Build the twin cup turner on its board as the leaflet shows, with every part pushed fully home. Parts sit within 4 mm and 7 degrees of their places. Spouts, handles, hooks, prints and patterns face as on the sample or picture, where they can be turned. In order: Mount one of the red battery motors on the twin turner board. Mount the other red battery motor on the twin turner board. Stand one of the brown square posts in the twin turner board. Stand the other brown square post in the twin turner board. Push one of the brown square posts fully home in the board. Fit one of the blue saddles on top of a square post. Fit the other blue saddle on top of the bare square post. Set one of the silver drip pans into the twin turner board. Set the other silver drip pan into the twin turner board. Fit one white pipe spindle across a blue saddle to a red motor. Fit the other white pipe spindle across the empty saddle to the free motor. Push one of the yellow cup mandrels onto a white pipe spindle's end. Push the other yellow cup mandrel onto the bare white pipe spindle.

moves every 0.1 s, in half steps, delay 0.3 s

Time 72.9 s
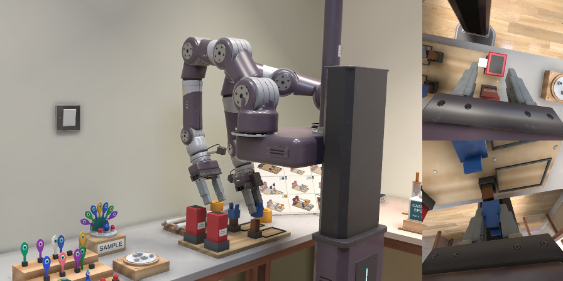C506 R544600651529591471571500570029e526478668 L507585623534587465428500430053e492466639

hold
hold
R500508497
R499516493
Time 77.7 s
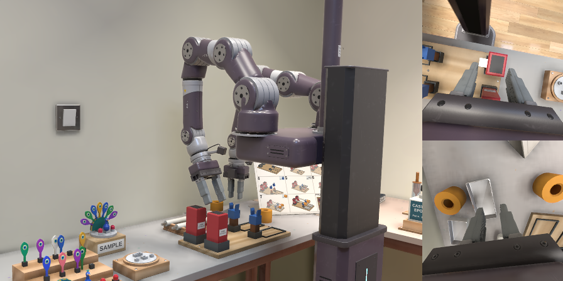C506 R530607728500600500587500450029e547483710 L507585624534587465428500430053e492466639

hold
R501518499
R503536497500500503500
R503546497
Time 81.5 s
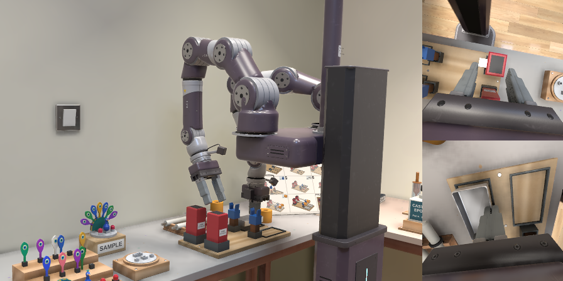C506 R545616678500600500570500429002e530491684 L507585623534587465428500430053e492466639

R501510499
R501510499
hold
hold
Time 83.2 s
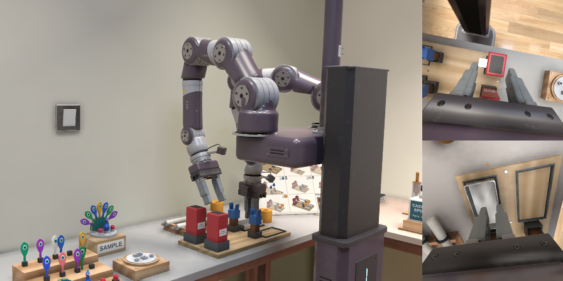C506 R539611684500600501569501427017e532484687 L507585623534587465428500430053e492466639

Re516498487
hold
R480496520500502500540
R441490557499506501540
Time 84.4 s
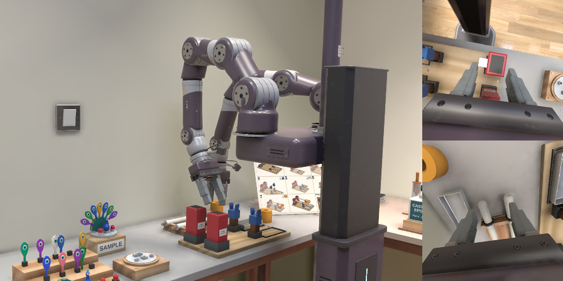C506 R508607712495600494564499423062e536487697 L507585624534587465428500430053e492466639

R471514522e514566500 Le499502501
R489508508500500503500e514542494
R500500500e509516494
Re503504500
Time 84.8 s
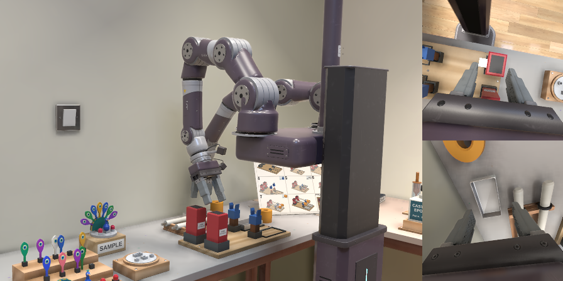C506 R493607724488599489566499425070e537499702 L507585624534587465428500430053e492466639

hold
R501510499500500500494
R501528496
R501544493501500501500
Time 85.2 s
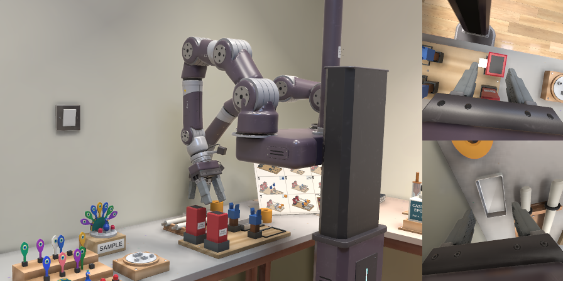C506 R491609725487599489566500425070e539504701 L507585623534587465428500430053e492466639

R501550493
R501548493
R499538496
R499524499
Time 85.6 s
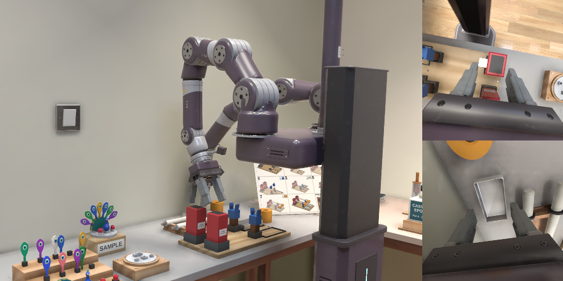C506 R491616725487599489566500425064e539512700 L507585624534587465428500430053e492466639

hold
hold
hold
R503498497499500501488
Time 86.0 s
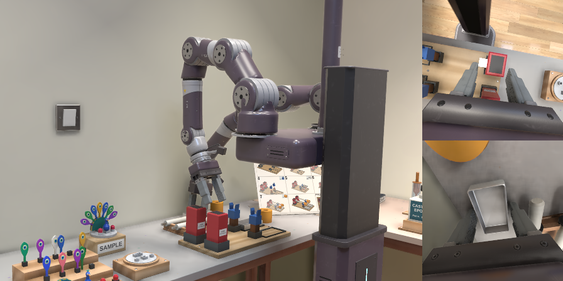C506 R491623724487599489566500425064e539519699 L507585623534587465428500430053e492466639

hold
hold
hold
hold
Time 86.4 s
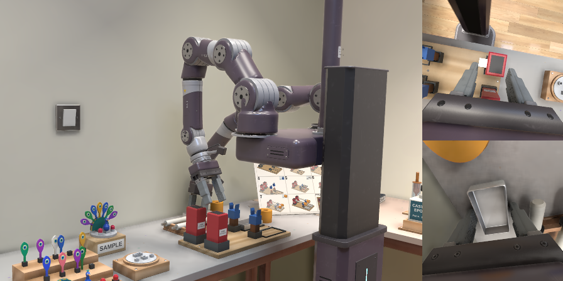C506 R491623724486598489566500425054e540519699 L507585623534587465428500430053e492466639

hold
R501498499
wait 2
R503472500503500497500
R504442499507502496500e482422504
R513408490510502493500e477380500 Le503500497
R527390479510500490500
R550394459511498492500
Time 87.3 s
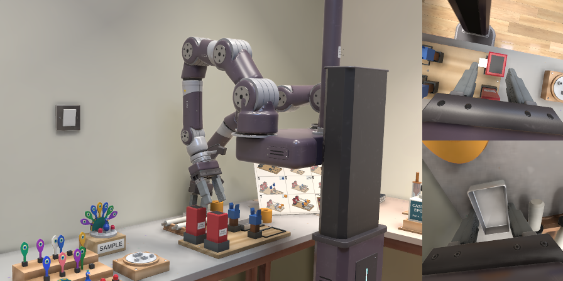C506 R491619724487599490566501425054e538512700 L507585624534587465428500430053e492466639

R574416439509496492500
R588444425507494493500
R596470415506492494500
R600488411503492497500
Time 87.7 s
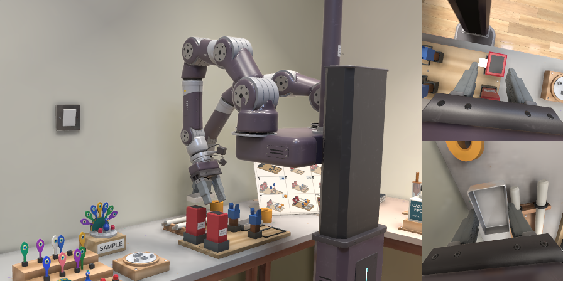C506 R497601720492600497566503425054e536489697 L507585623534587465428500430053e492466638

R603496408501492499500
R604500409500490500500
R603500408499490501500
R599502409494492503500
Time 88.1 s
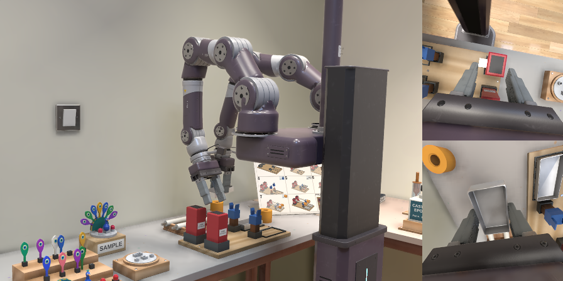C506 R516593703495600502569505428054e540471689 L507585623534587465428500430053e492466638

R594506410491494503500
R584514420490494504500
R567520437490496504500
R557532447490498501500e477554503 Le501500499
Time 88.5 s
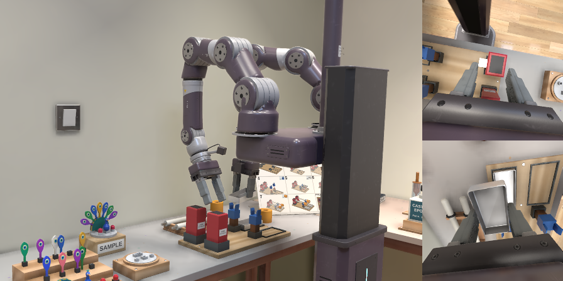C506 R540594682493600501574506433054e542467681 L507585623534587465428500430053e492466638

R549542455490500501500
R536554465490504504500
R526562475490508504500
R514560486491510503500
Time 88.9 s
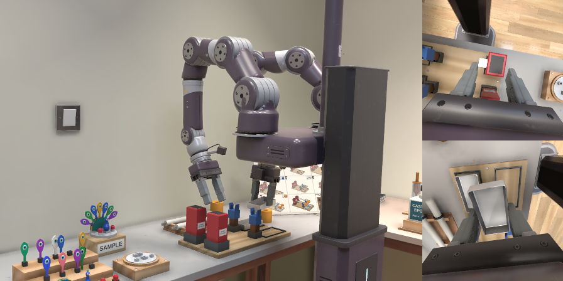C506 R553599669491599495576504435054e538478681 L507585623534587465428500430053e492466638

R507552493491512503500
R501528499
hold
hold
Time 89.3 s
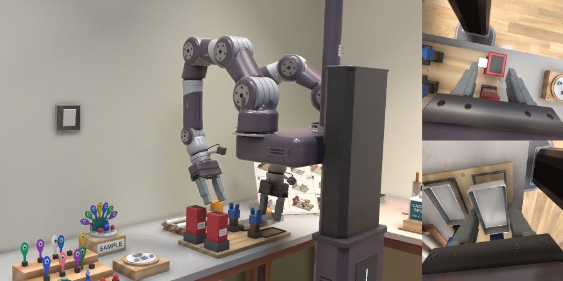C506 R557612665488599489571501430054e537494684 L507585623534587465428500430053e492466638

hold
R503506500
R503514500
R503516500
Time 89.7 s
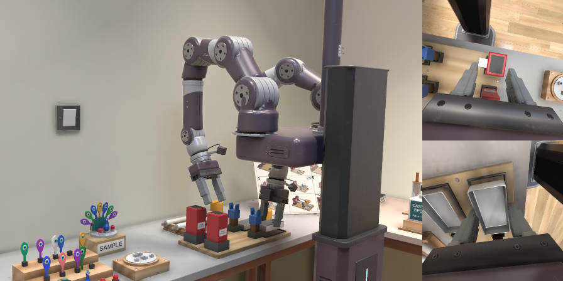C506 R557615665487598488570500428054e538496685 L507585623534587465428500430053e492466638

R501514501
R503512500
R501510499
R503506500500500500500
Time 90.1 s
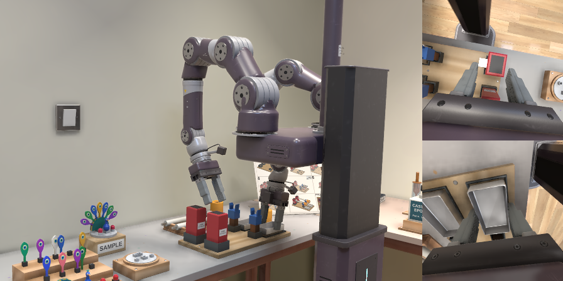C506 R558618665487598488570500429054e538499686 L507585623534587465428500430053e492466638

hold
hold
hold
R501500499500500500512
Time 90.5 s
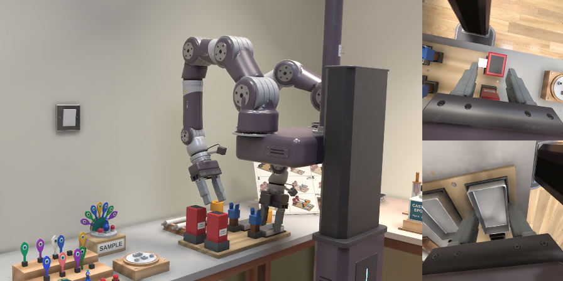C506 R558619665487599488570501428054e538500685 L507585623534587465428500430053e492466638

hold
hold
hold
R501496499 L499498501501504501490
R503480500 L487500518504518504500
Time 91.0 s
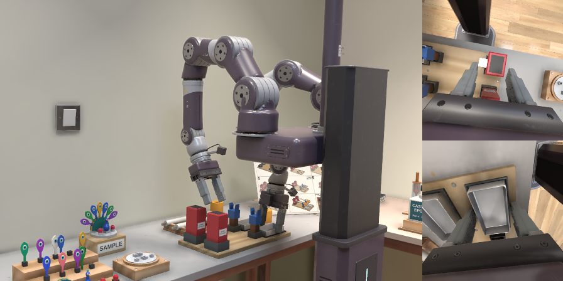C506 R558619665487599489570501428066e538500685 L507585624534587465428500430053e492466638

R506464503500500500510 L473502541510534507500
R506458503 L458502563514552509500
R506462503 L445504581518566510500
R504478501 L441504591523572509500
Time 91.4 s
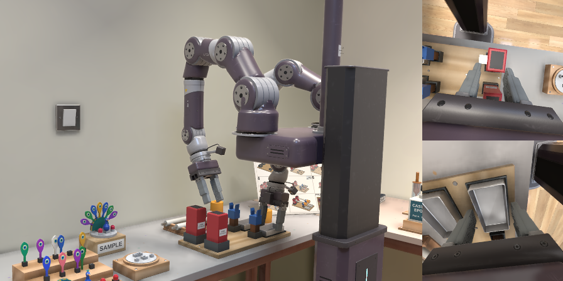C506 R558616665487599489570501428069e538499685 L505586626529589464422500437043e493466639

L440502596524574507500
L438504597525578503500
L440504598525578500500
L442506598525576497500
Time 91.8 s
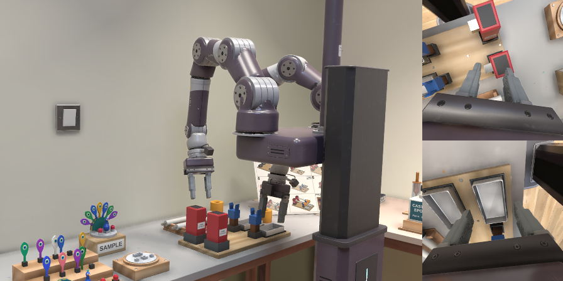C506 R559610666487599488570501428076e539491686 L492586646504595470401501487043e500466645

L447512597526574495500
L451524587523568492500
L457538576518560490500
L467558558514546492500
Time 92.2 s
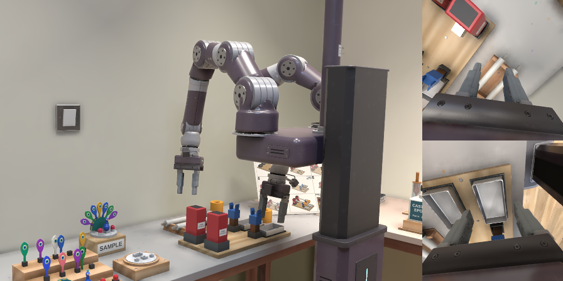C506 R559610666487599488570501428076e539491686 L480588667495599488409501542043e498469648

L478572538511532494500
L490570518506518497500
L499554504
L501532499503500500500
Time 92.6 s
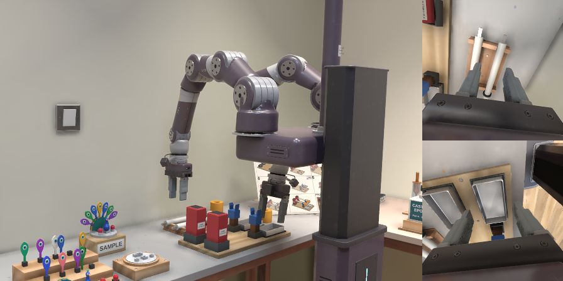C506 R559610666487599488570501428076e539491686 L473598680499600498427501569043e494479650

hold
hold
hold
L496516499
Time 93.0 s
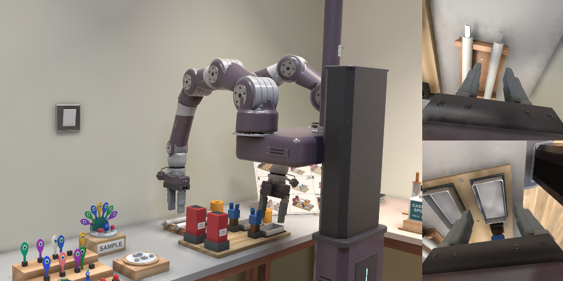C506 R559610666487599488570501428076e539491686 L472608681500600500431500573043e491491652

L492532497500498500500
L493544496
L496544499
L501538499
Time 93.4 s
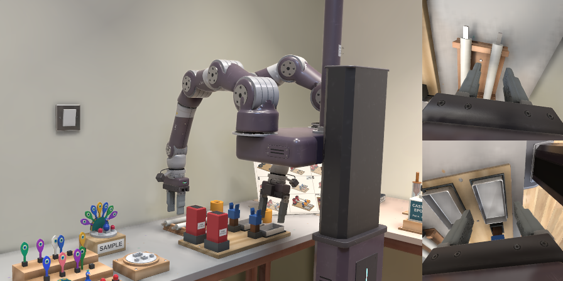C506 R559610666487599488570501428076e539491686 L471610681500600500431500572043e491492652

L501528499
L501516499
hold
hold
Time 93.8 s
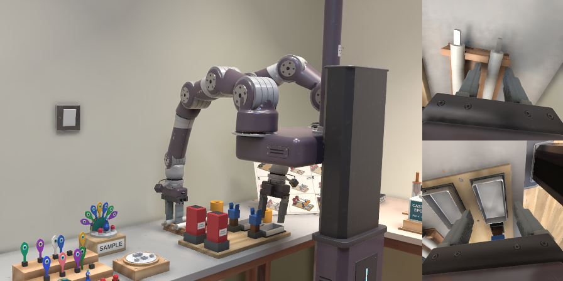C506 R559610666487599488570501428076e539491686 L470619681500600500430500572043e490501652

L501496499500500500460
L501498499500500500460
L501498499500500500463
hold
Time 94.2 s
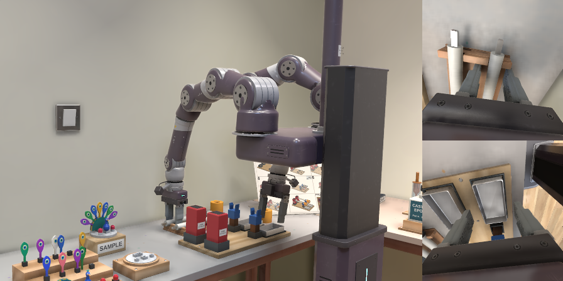C506 R559610666487599488570501428076e539492686 L470621681500600500430500572043e490503652

hold
hold
L501474499
L503446497
L510416493
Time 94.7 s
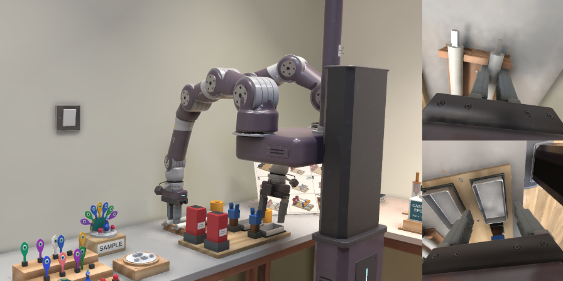C506 R559610666487599488570501428076e539492686 L470621681500600500430500572019e490503652

L521396485500500500500
L543394469
L564410454
L583436439
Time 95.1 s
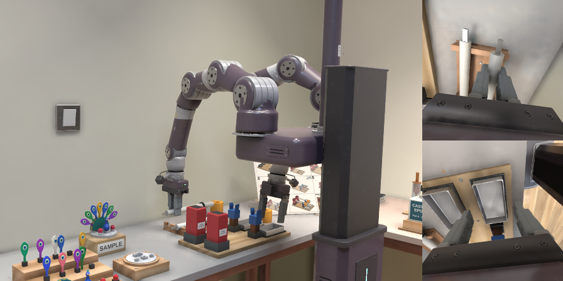C506 R559610666487599488570500428076e539492686 L471608680500600501430499572019e491493652

L595460429
L601482423
L603492422
L605498422
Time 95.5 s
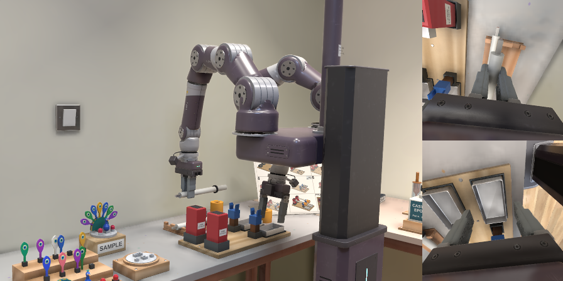C506 R559610666487599488570500428076e539492686 L486591670499600501430499572019e498471648

L601500423
L590502432
L577502441
L567506448
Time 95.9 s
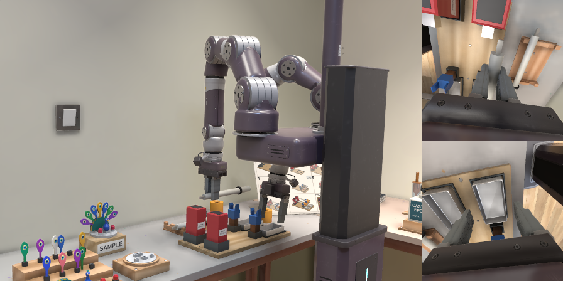C506 R559610666487599488570500428076e539491686 L507590654500600501430499572019e509464647

L561510451
L553520457
R489498503 L540526466
L526518478496520499500
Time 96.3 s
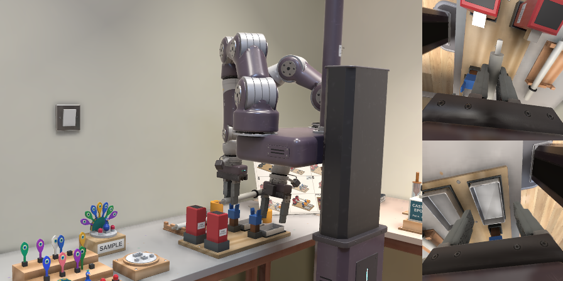C506 R560611665487599488569501428075e539492686 L522591644499600502425498566020e520464648

hold
L510502490
hold
L509502492497520500500
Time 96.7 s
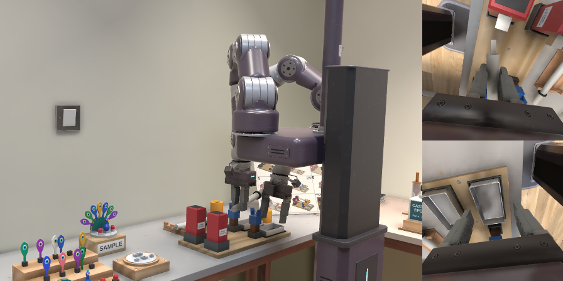C506 R560611665486598489569502428075e539493686 L527595639499600502424499565023e527469650

L507502493497512500500
R494496506 L506502494497502500500
R510492518 L504502496497494500500
R532486536 L503500497497490503500
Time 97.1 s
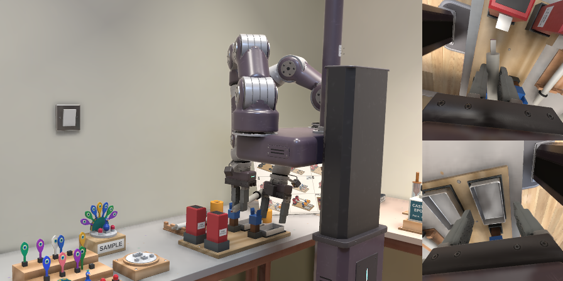C506 R560611665486598489569502428075e539493686 L528595639500600501424499565022e527469650

R556480560500502497500 L503500497497494503500
R570474580500508497500
R561470594499526499500
R544466599499546499500
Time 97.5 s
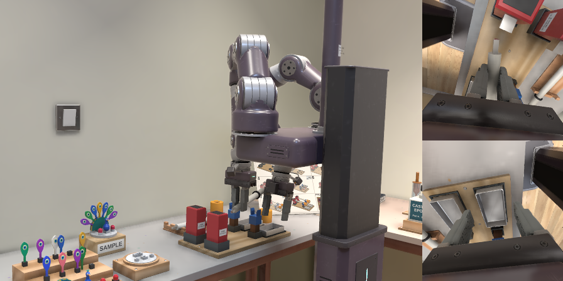C506 R564609670487599489570501428076e544491693 L527595640500600501418499557020e527469650

R512468589501562499500
R484470575501574499500
R471472559500578500500
R474476548500576500500 L497498497501500499500
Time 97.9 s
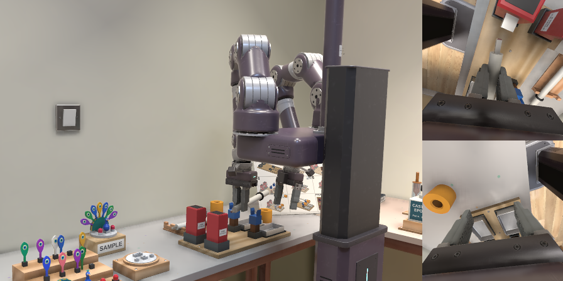C506 R574602692484598492545500411076e574480717 L528595640499600500419499558019e528470650

R483476539500576500500 L500498497
R487476532500576500500
R493476527501576501500
R498476521501576501500
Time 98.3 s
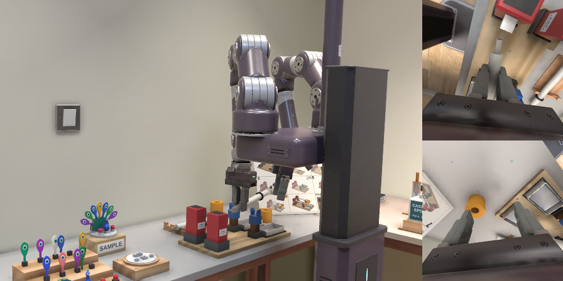C506 R569597702482598501497500400076e573474716 L528595639500600500419500559019e527470650

R501476518501574501500
R504478516501570501500
R506482511501556501500
R504486507501540501500
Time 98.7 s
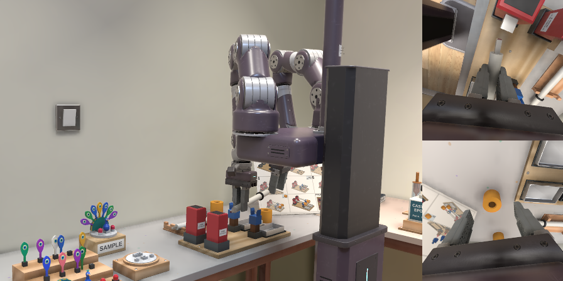C506 R568593708485598511444501417076e571468713 L528595639500600500419500559019e527470650

R501492501500520500500
R501496499500506500500
hold
hold
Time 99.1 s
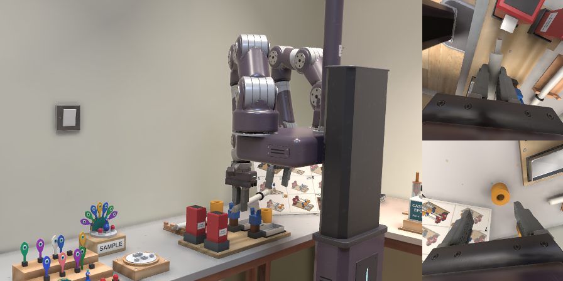C506 R569589710490598516417501444076e569464710 L528595639500600500419500559019e527470650

hold
hold
R499498496
L500500497
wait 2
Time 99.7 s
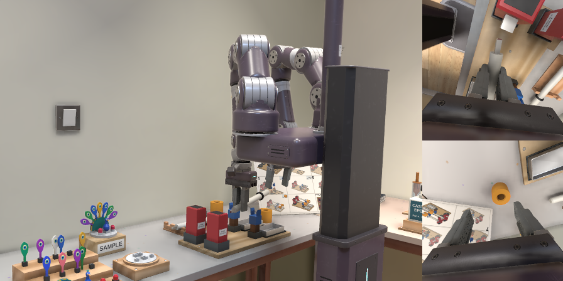C506 R569589710490598517417501444076e569464710 L528595639500600500419500559019e527470650

L500498497
hold
L500498497499504501500
L500498494496512504500
L500496494496516507500
L500496494494518508500
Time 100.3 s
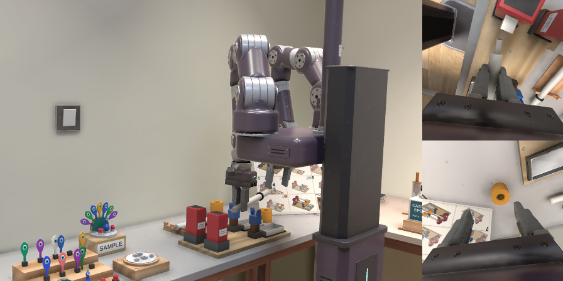C506 R569589710490598517417501444076e569464710 L528595639500600500419500559019e527470650

L500496494494518508500
L500496494494516508500
L500496494497512506500
L500498494500506503500
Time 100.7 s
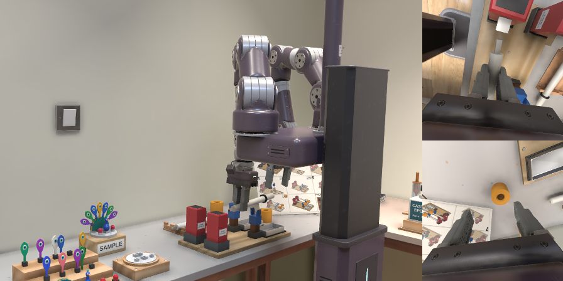C506 R569589710490598517417501444076e569464710 L528595638494600496427498568019e530469651

hold
hold
L501498499500500500500
hold
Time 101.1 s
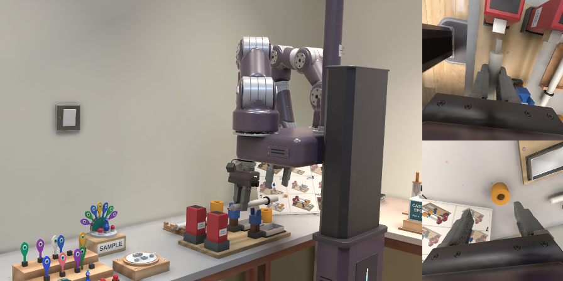C506 R569589710490598516417501444076e569464710 L528595638490599495432497573019e534469652

hold
Re504498490 L499510496
L499522496501502499500
L499528496
L500528497
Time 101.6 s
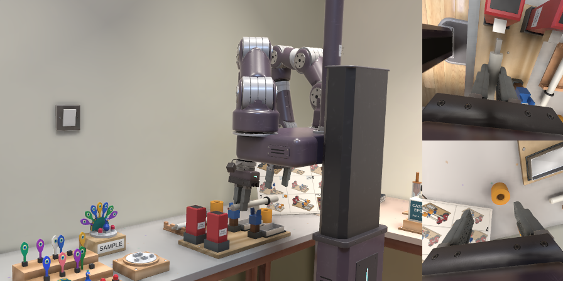C506 R569589710490598516417501444076e569464710 L528595638490599495432497573019e534470652

L499526496
L496518493
L492508489
L489500486
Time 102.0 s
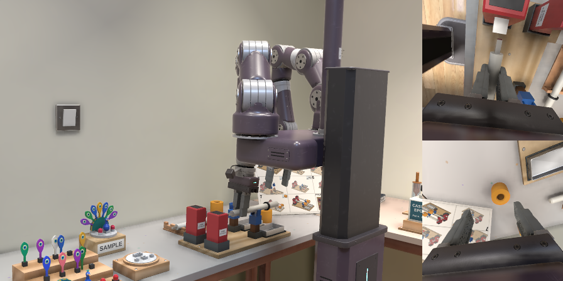C506 R569589710490598517417501444076e570464709 L528600637491599495432497574019e533475654

L486498483
L483498483
L482496481
L482498479
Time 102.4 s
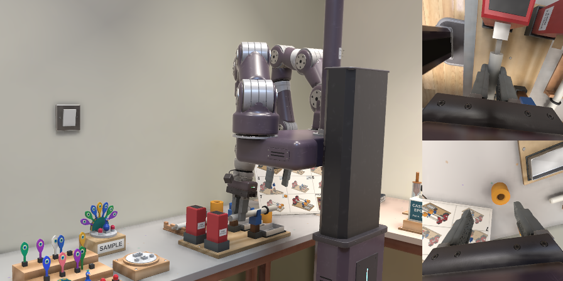C506 R569589710490598517417501444076e570464709 L526603636491599495433497574019e531478654

L482498479
L480500477
L480500477
L482500479
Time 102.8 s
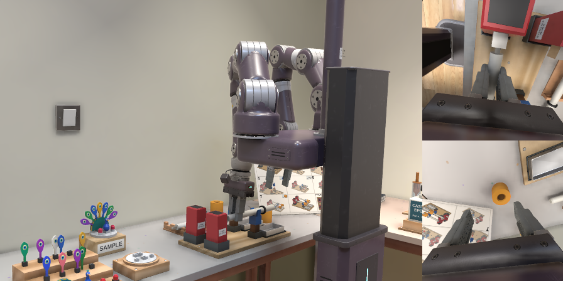C506 R570589710490598516417500444076e570464709 L524602634491600496432497573019e526478653

L482500479
hold
hold
L496504493
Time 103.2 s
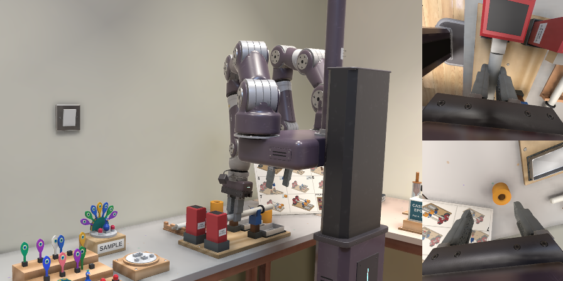C506 R570589711489598516417500444076e569464709 L522602633493600497432497573019e522479652

L510506504
L511506506
L508502506499500501512
hold
